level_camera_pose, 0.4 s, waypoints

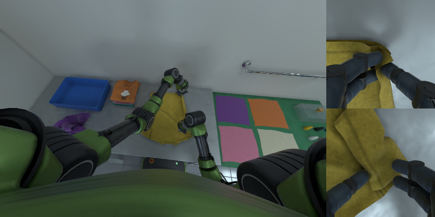R 171 754 217, 34 94 -4, 93 -34 -12, 29, tips 0 -24 145, 12 22 146, -12 22 147. L 148 748 531, 11 99 6, 99 -10 -11, 0, tips 0 7 146, 12 -6 147, -12 -6 146. Base. Head 5 62. Camera 784, 0 88 47, 100 0 0
R543689304534594496593466488029t500500500i500500500m500500500 L537687383511599506599490489000t500500500i500500500m500500500 B500500500 E500500

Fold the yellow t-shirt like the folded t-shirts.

R543688304533594496594467489036t500496500i500504500m500504500 Lt500482491i500514493m500512494
